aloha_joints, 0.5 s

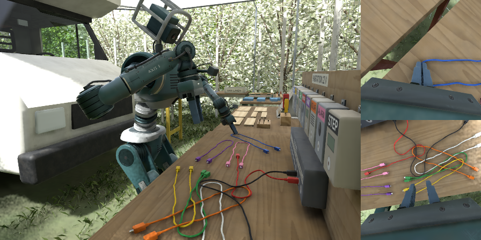R joints -6 74 29 132 85 -107 35, 327 -384 230, 21 0 -98, -1 -100 0, 28. L joints 28 82 -66 131 25 -67 96, 352 376 15, 43 25 -87, 50 -87 0, 2. Torso joints 395. Base. Camera 530 -1119 368, -33 93 -18, 94 33 -2
[0.481, 1.430, -1.148, 2.281, 0.441, -1.176, 1.681, 0.02, -0.100, 1.296, 0.505, 2.298, 1.486, -1.875, 0.612, 0.25, 0.395, 0.000, 0.000, 0.000]

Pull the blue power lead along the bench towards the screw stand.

[0.481, 1.431, -1.148, 2.270, 0.455, -1.160, 1.670, 0.46, -0.098, 1.301, 0.501, 2.298, 1.490, -1.872, 0.616, 0.25, 0.395, 0.000, 0.000, 0.000]
